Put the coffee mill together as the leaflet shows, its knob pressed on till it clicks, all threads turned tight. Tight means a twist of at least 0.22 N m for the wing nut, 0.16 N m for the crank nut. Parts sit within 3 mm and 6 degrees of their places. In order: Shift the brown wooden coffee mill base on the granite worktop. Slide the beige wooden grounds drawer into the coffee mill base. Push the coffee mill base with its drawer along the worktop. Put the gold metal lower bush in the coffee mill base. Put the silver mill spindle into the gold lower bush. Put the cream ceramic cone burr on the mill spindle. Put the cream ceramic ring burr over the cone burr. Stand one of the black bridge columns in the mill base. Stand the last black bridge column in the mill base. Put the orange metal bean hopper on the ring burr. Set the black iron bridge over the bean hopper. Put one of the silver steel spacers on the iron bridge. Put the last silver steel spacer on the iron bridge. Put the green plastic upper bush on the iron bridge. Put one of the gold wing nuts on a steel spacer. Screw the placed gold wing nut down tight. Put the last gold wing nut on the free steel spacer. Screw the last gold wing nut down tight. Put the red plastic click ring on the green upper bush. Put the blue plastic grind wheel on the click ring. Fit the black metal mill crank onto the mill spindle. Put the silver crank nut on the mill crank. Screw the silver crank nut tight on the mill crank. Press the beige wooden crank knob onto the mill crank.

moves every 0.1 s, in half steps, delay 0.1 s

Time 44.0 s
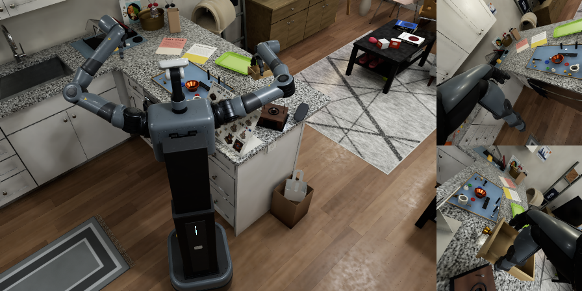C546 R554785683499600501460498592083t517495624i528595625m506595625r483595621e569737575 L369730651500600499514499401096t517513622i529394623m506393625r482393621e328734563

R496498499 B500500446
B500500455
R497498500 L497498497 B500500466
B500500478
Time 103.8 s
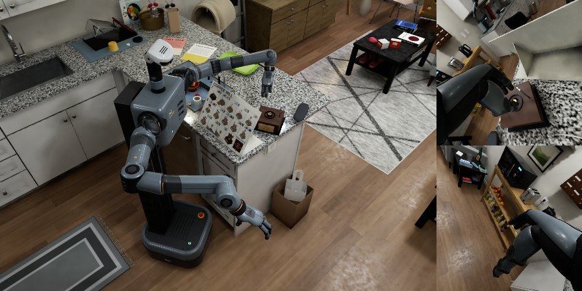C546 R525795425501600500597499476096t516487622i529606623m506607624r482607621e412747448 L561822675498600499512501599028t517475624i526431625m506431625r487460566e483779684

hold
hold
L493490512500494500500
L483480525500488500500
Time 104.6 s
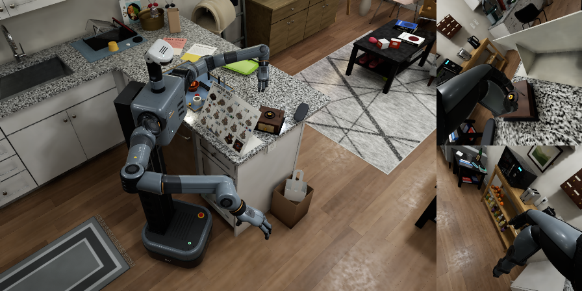C546 R525795425501600500597499476096t516487622i529606623m506607624r482607621e412747448 L554818684498600499493501600028t517475624i526431625m506431625r487460566e474777690

L445502571501464498500
L442504572500464500500
L440506575500466500500
L440510577500466500500
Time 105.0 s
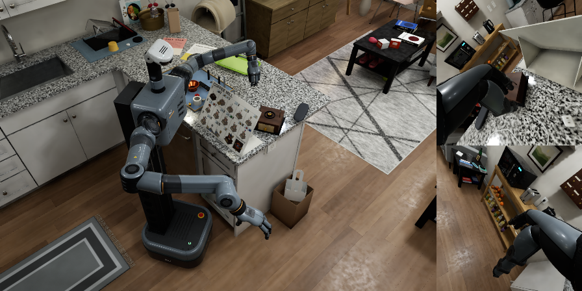C546 R525795425501600500597499476096t516487622i529606623m506607624r482607621e413747448 L542818700499600498466501594028t517475624i526431625m506431625r487460566e457778695

L439512579502464501500e435504507
L439514579502464501500e441504503
L439514579500466500500e444504499
L437516578502466501500
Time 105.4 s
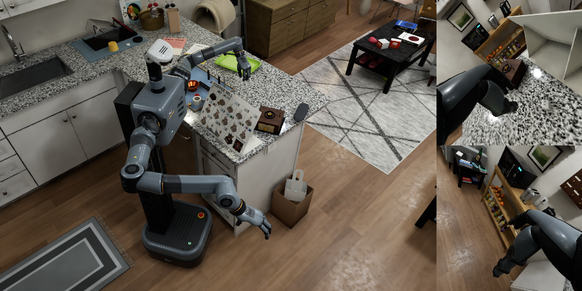C546 R525795425501600500597499476096t516487622i529606623m506607624r482607621e413747448 L528821717500600499442501582028t517475624i526431625m506431625r487460566e443779697

L438518576502466501500
L440518575502466501500
L444520573502464501500
L446522570503464500500
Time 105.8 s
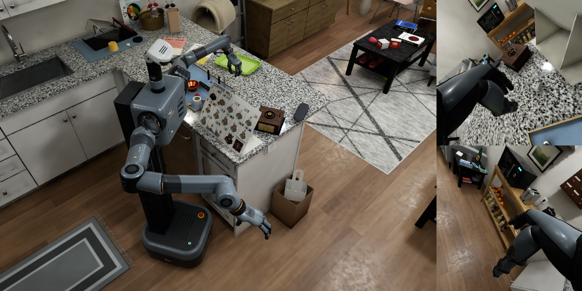C546 R525795425501600500597499476096t516487622i529606623m506607624r482607621e412747448 L515824734500600499422500563028t517475624i526431625m506431625r487460566e433781696

L449524567503466500500
L452526559500468500500
L464524545500472500500
L476522532502478501500
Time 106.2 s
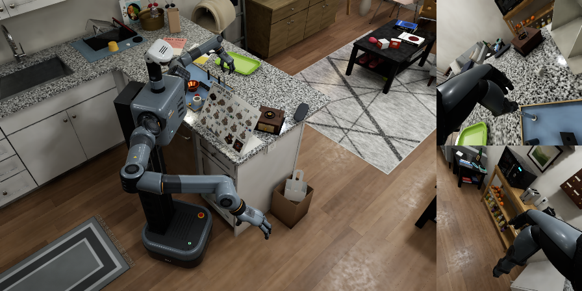C546 R525795425501600500597499476096t516487622i529606623m506607624r482607621e412747448 L504830748500600499409500541028t517475624i526431625m506431625r487460566e428783694

L485520521502486501500
L491518511502492501500
L496510505
hold
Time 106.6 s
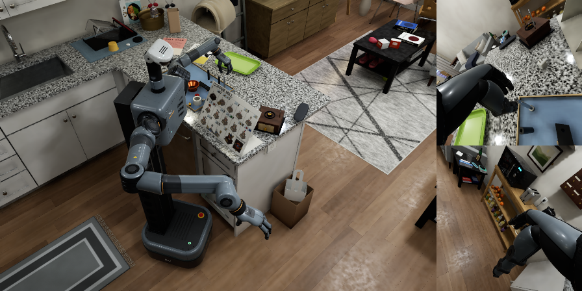C546 R525795425501600500597499476096t516487622i529606623m506607624r482607621e412747448 L501834753499600500405499532028t517475624i526431625m506431625r487460566e426784694

hold
L498508499501500498500
L497518497e494502498
L498532499
